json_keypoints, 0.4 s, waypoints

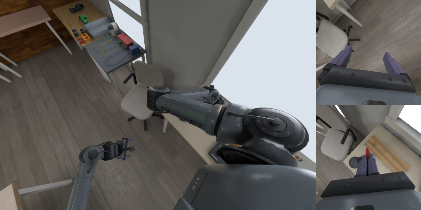R 210 -561 315, 38 -42 -83, -75 -66 0, 7. L 400 2 248, -8 -30 -95, -53 82 -22, 94. Base. Camera 199 -49 1046, 28 -35 -89, -78 -62 0
{"right": {"points": [165.3, -510.7, 413.8, 220.6, -552.0, 314.7, 200.1, -570.1, 314.6]}, "left": {"points": [409.0, 38.8, 361.5, 369.7, 49.2, 235.1, 429.9, -44.3, 260.0]}, "base": [0.0, 0.0, 0.000]}

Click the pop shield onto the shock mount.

{"right": {"points": [165.7, -510.4, 405.2, 218.0, -554.6, 306.1, 202.8, -567.8, 306.0]}, "left": {"points": [409.1, 38.7, 361.6, 369.8, 49.0, 235.1, 430.1, -44.5, 260.1]}, "base": [-0.2, -0.4, 0.000]}
